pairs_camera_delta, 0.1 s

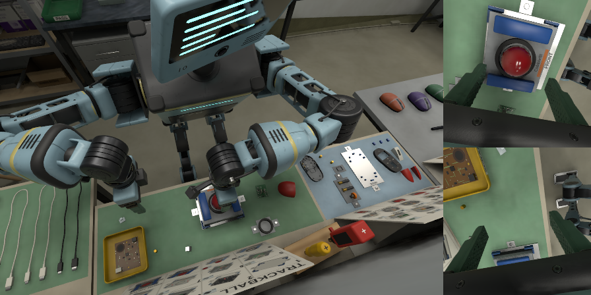R -232 132 588, -2 53 85, -29 -82 50, 84. L -3 142 634, -5 51 86, -27 -83 48, 80. Base. Camera 727, 3 -52 -85

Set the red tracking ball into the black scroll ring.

R: position x=+0 y=+0 z=+0 rotation rx=-0.1 ry=+0.0 rz=+0.0 | L: position x=+23 y=-39 z=-20 rotation rx=+0.0 ry=+0.0 rz=+0.0 | base forward=+0 left=+0 turn_left=+0.0
